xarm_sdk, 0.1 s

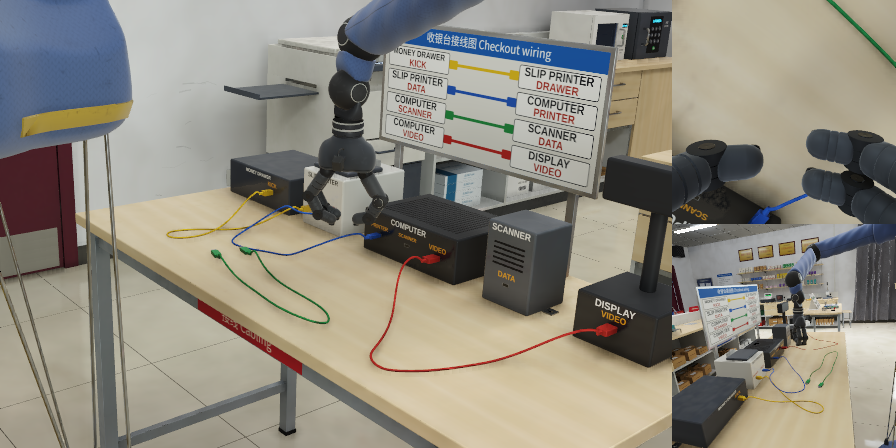R 653 -162 913, 5 3 -100, -41 91 0, 28, tips 0 -26 158, 15 24 160, -15 24 160. Base. Camera -562 -1204 1426, 72 63 -31, 67 -74 4
arm.set_servo_cartesian([653.0, -162.4, 912.9, 179.8, 3.2, -155.6])
arm.set_gripper_position(154)
arm.move_thumb(0.0, -25.9, 158.4)
arm.move_index(15.2, 24.5, 160.2)
arm.move_middle(-15.2, 24.0, 159.9)
base.move(0.0, 0.0, 0.0)

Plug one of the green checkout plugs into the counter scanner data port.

arm.set_servo_cartesian([647.3, -111.9, 910.4, 179.7, 2.6, -146.7])
arm.set_gripper_position(155)
arm.move_thumb(0.0, -25.8, 158.5)
arm.move_index(15.2, 24.6, 160.2)
arm.move_middle(-15.2, 24.2, 159.9)
